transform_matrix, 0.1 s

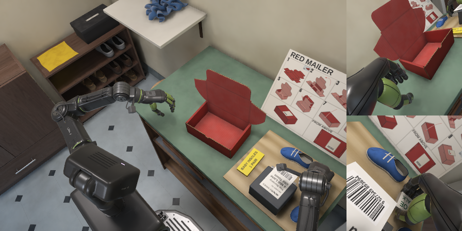R 597 -332 24, 2 -8 -100, 98 19 1, 35, tips 15 23 124, 21 74 125, 4 73 125, -13 73 122, -27 71 109. L 416 256 118, 16 -24 -96, -88 41 -25, 32, tips 15 -23 125, 21 -70 125, 4 -70 125, -12 -71 121, -27 -73 109. Base. Camera 82 -394 1025, 30 54 -79, 74 -66 -17
right matrix: -0.193 0.981 0.023 0.597 0.978 0.194 -0.077 -0.332 -0.080 0.007 -0.997 0.024; gripper: 0.035; thumb: 0.015 0.023 0.124; index: 0.021 0.074 0.125; middle: 0.004 0.073 0.125; ring: -0.013 0.073 0.122; little: -0.027 0.071 0.109
left matrix: -0.454 -0.877 0.157 0.416 -0.879 0.413 -0.238 0.256 0.144 -0.246 -0.959 0.118; gripper: 0.032; thumb: 0.015 -0.023 0.125; index: 0.021 -0.070 0.125; middle: 0.004 -0.070 0.125; ring: -0.012 -0.071 0.121; little: -0.027 -0.073 0.109
base: 0.000 0.000 0.000

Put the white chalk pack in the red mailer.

right matrix: -0.193 0.981 0.024 0.597 0.978 0.194 -0.077 -0.332 -0.080 0.009 -0.997 0.046; gripper: 0.020; thumb: 0.016 0.037 0.121; index: 0.021 0.064 0.124; middle: 0.004 0.069 0.124; ring: -0.012 0.071 0.122
left matrix: -0.454 -0.877 0.157 0.416 -0.879 0.413 -0.238 0.256 0.144 -0.246 -0.959 0.117
